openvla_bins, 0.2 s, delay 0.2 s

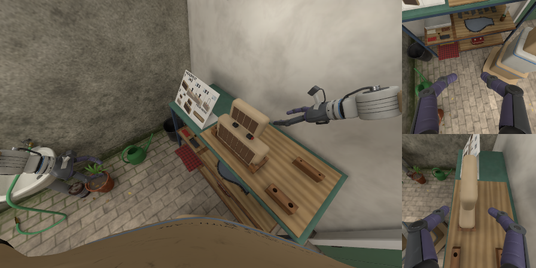R 335 -67 541, -41 3 91, 79 -48 37, 76, tips 0 -47 146, 0 46 147. L -441 151 582, 51 29 81, 47 70 -54, 45, tips 0 31 146, 0 -31 146. Base. Head 2 52. Camera 1589, 0 -61 -79

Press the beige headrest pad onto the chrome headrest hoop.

128 128 128 128 128 128 153 128 128 128 128 128 128 128 128 128 128 128 128 93 128 128 128 128 128 128 128 128 128 128 128
